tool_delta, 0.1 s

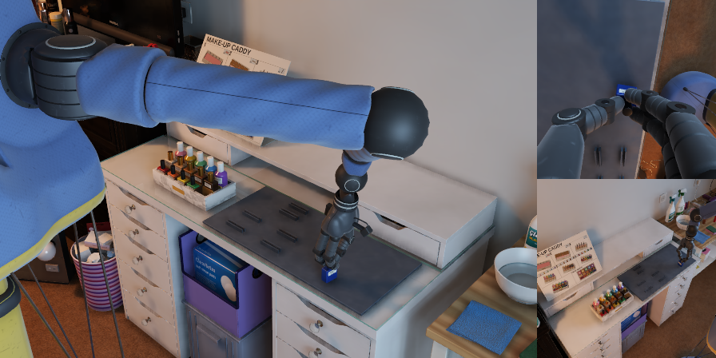R 157 1051 1348, -12 99 8, -69 -3 -72, 2, tips 0 -14 177, 15 6 176, -15 14 179. Base. Camera 1136, -1 51 86, 100 1 0

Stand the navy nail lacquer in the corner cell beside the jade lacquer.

R479501493501500505498t500504498i500501500m500492497 B500500500
